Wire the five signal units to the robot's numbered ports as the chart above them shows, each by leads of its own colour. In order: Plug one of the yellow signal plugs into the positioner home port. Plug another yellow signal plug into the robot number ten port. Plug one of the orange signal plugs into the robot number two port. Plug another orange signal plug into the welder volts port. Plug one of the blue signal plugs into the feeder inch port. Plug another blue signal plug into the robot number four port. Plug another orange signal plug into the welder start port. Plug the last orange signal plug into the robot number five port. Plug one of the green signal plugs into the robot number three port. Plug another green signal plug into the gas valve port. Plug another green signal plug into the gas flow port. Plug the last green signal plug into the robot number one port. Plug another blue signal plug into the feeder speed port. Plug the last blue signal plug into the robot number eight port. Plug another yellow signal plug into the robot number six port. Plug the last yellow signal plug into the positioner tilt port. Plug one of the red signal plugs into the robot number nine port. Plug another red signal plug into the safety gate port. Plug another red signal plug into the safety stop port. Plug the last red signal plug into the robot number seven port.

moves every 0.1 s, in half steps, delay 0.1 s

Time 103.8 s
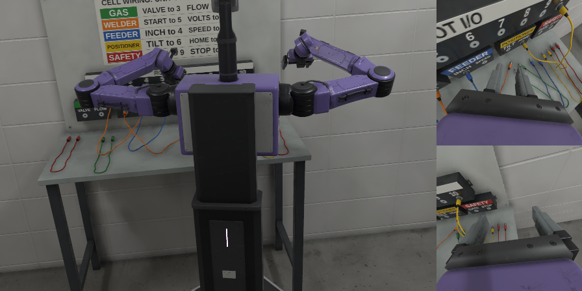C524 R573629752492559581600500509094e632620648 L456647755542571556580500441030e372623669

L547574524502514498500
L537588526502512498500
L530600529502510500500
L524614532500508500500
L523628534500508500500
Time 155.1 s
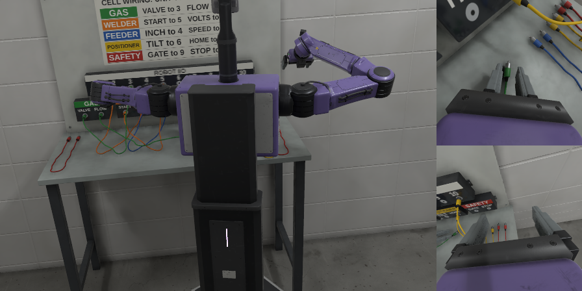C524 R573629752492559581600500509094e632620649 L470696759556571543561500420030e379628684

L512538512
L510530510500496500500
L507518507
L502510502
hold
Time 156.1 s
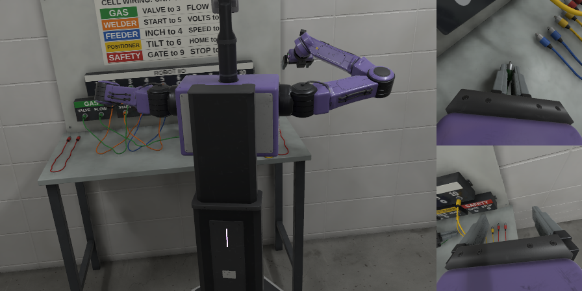C524 R573629752492559581600500509094e632620649 L472702761555571544562500422015e382630688

hold
L493484495
L484464489
L466434480500496500500
L450410471500492500500
L435392465500486498500
L424384461500484498500
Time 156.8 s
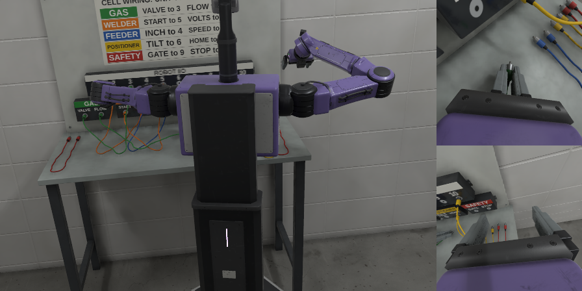C524 R573629752492559580600500510094e632620649 L466692758554571546564500423015e376627678

L419382460500482500500
L417384460500480500500
L418386462500480500500e473508397
L420392464498480500500e481508406
L421402466498480500500e488508415
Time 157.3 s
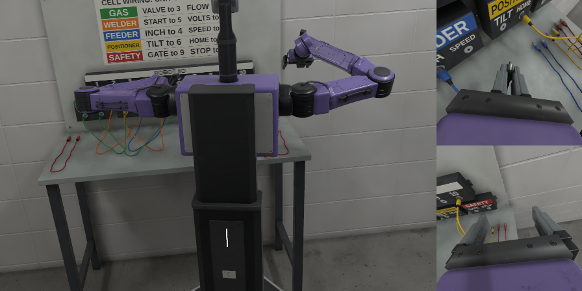C524 R573629752492559581600500510094e632620649 L452671751549570552573500431015e369627660

L421416470498480500500
L418428474500480500500
L416438477500480500500
L413448479500478500500
L409456482498478500500
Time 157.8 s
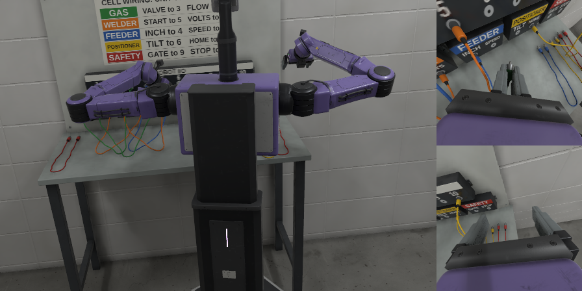C524 R573629752492559580600500509094e632620648 L434653745541570558582500443015e368631642

L406466485498476500500
L400472486498474500500
L392480487500472500500
L384486489500470500500e510508445
L375490493500468500500
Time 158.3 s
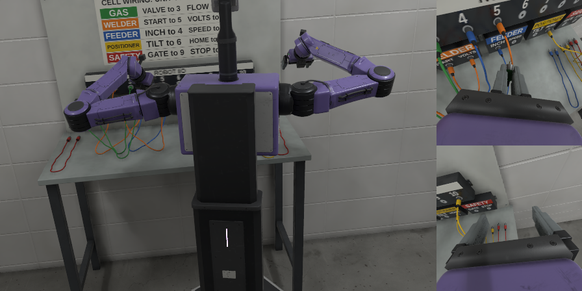C524 R573629752492559580600500509094e632620648 L415647742530570564591499458015e370634631

L371494497498468500500
L367494504500468502500
L366496510500466502500
L369498518500468502500
L374498525500468500500
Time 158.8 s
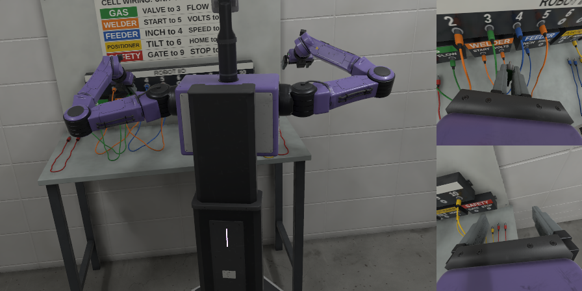C524 R573629752492559581600500509094e632620649 L392646742517570569597500476015e371635626

L376498533500470500500
L373498542500468500500
L373500548500468502500e489480541
L375502551500470502500
L394506552500474502500
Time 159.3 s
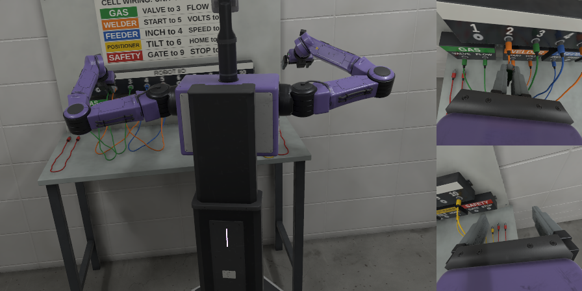C524 R573629752492559581600500509094e632620649 L367645749503571571600499497015e370633630

L416512552500480502500
L446518549500486500500
L468520545
L485516531
hold
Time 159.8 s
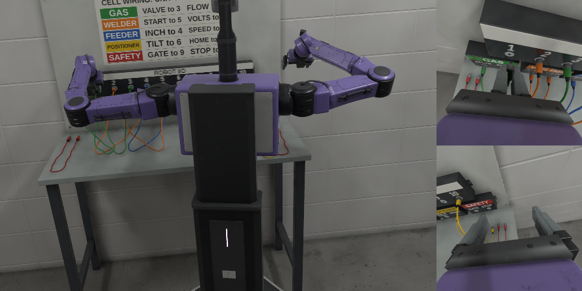C524 R573629752492559581600500509094e632620648 L351648758493571570599499510015e368630640

L499504506
hold
hold
hold
hold
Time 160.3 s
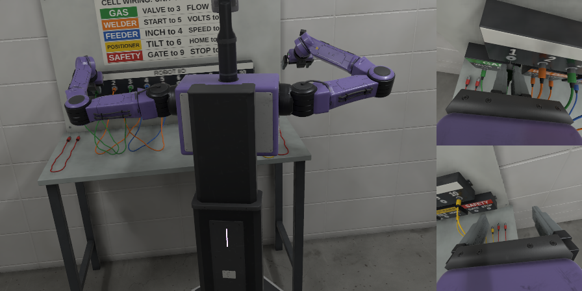C524 R573629752492559581600500509094e632620648 L350649761493571570599499511015e368630641

hold
hold
hold
hold
hold
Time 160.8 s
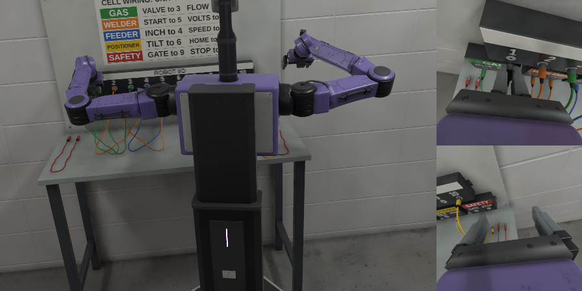C524 R573629752492559581600500509094e632620648 L350649761493571570599499511015e368630641

hold
hold
hold
hold
hold
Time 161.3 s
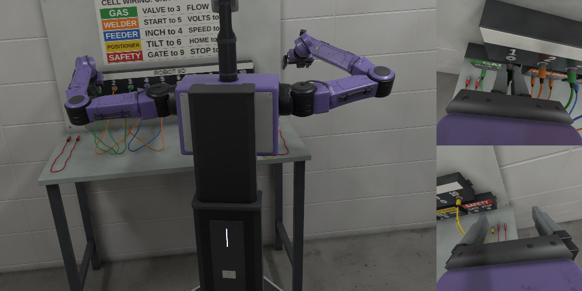C524 R573629752492559581600500509094e632620648 L350649761493571570599499511015e368630641

hold
L501498504498498502500
L499498506
L500498512
L499498516498498500500
L500498520
L498498521
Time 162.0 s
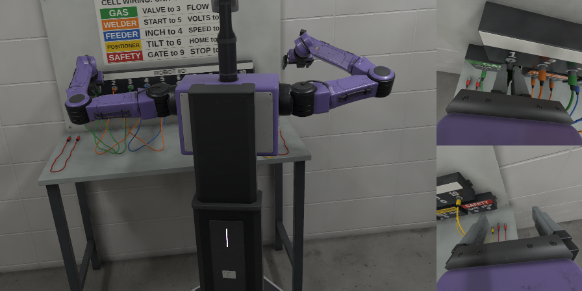C524 R573629752492559581600500509094e632620648 L350649763492571569599500512015e368629644

L496498523
L497498527
hold
hold
L497500505
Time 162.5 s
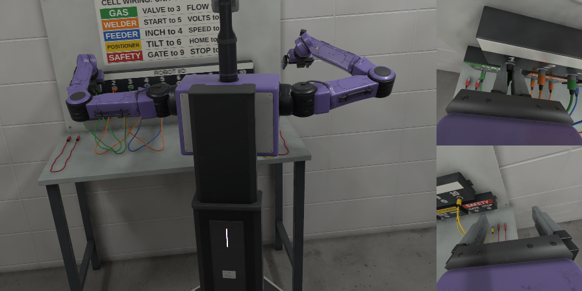C524 R573629752492559581600500510094e632620649 L350649765492573568599500512015e368628647

L499498496
L499498494
hold
L501498496
R500500500 L501498496
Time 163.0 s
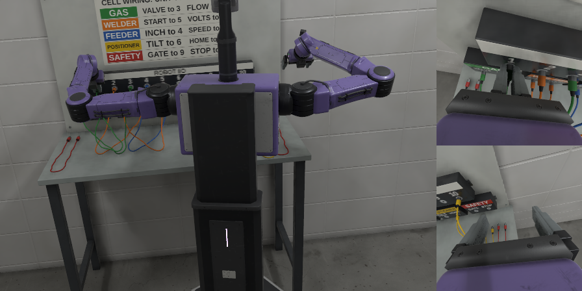C524 R573629752492559580600500509094e632620648 L350649765491572569599500512015e368629646

hold
L499498494
R500498498
hold
L499498494500500500515
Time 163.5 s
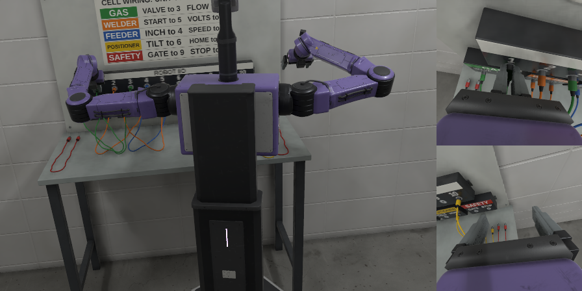C524 R573629753492559580600500509094e632620649 L350649765492571570599500512015e368629645

hold
hold
L502500500
R502502502 L504494499
L506480489
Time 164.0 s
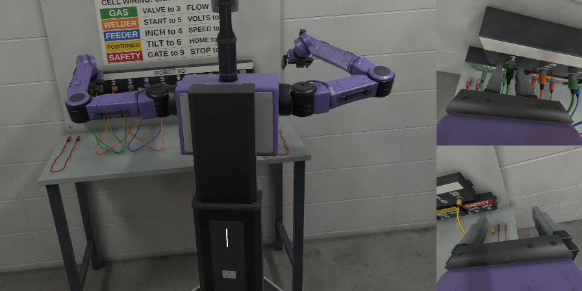C524 R573629752492559581600500510094e632620649 L349649764491571570599500512030e368629645

L512466475
L522458467
L543464468
L570476473
L598488478
